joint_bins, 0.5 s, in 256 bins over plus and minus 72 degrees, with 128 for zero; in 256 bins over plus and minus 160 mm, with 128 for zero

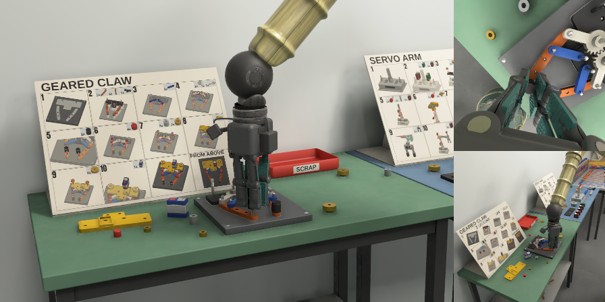R joints 125 9 32 99 -49 -43 47, 742 -21 819, 0 0 -100, 11 -99 0, 13. Torso joints 568. Base. Camera 55 869 1188, 62 -74 -24, -77 -63 -4

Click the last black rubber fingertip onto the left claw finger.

126 127 127 127 128 129 128 14 128 128 128 128
